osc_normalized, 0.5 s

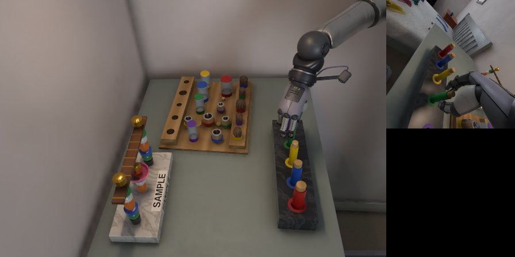R 341 -179 99, 1 -1 -100, 54 84 0, 25, tips 12 21 104, 19 58 105, 5 58 105, -8 34 53. Base. Camera 498 424 687, 10 -72 -68, -99 -5 -10

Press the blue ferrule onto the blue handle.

[0.003, -0.001, 0.312, 0.000, 0.000, 0.000, 0.38, 0.000, 0.000, 0.000, 0.000, 0.000, 0.000, 0.006, 0.002, 0.000, 0.000, -0.004, 0.008, 0.000, 0.000, 0.000]
